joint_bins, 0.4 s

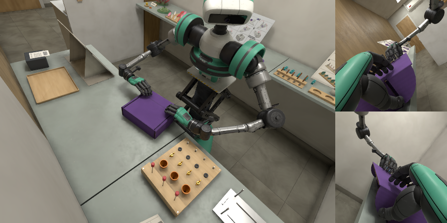R joints 22 47 -23 93 131 -77 -89, 417 -138 877, -5 71 -70, -6 70 71, 62, tips 15 8 125, 21 85 126, 4 85 125, -12 86 121, -27 88 110. L joints 25 57 -40 106 142 -50 -94, 401 77 875, 6 -72 -69, -6 69 -72, 62, tips 16 -8 125, 21 -85 126, 4 -86 125, -12 -86 122, -27 -88 109. Torso joints 238. Base. Camera 903 476 1574, -51 -45 -73, -74 67 11

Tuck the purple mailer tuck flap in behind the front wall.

130 127 127 126 128 126 128 164 128 129 127 128 128 128 128 128 128 128 128 128 128 128 128 128 128 128 128 128 128 128 164 128 128 128 128 128 128 128 128 128 128 128 128 128 128 128 128 128 128 128
